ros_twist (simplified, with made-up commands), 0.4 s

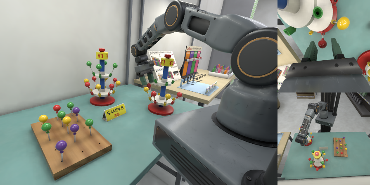R 604 -63 144, -33 -21 -92, -12 98 -18, 44. Base. Camera -72 400 365, 81 -49 -34, -49 -87 7

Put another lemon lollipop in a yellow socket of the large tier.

twist: {linear: {x: -0.041, y: 0.207, z: 0.047}, angular: {x: 0.05, y: -0.15, z: 0.00}}
gripper: {position: 0.044}
cmd_vel: {linear: {x: 0.000, y: 0.000}, angular: {z: 0.000}}
